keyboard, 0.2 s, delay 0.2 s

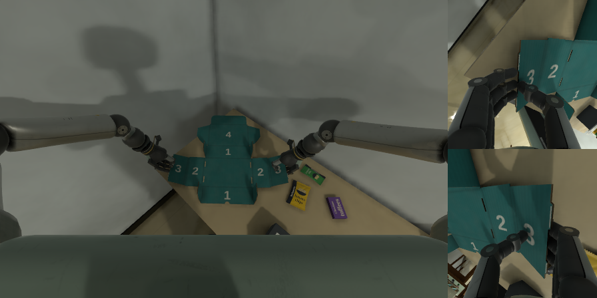R 249 726 354, -35 94 1, 94 35 -3, 3, tips 0 0 140, 23 21 145, 0 21 145, -23 21 145. L -253 722 372, 35 94 -2, 93 -35 -3, 0, tips 0 0 141, 23 -18 145, 0 -16 146, -23 -15 146. Base. Head 0 57. Camera 777, 0 84 54, 100 0 0

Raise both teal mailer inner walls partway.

R> d3 x3 thumb 0 1 1 index 0 -1 -1 ring 0 -1 0 L> a2 f1 s1 l1 z17 thumb 0 15 3 index 0 -7 1 middle 0 -8 0 ring 0 -8 0
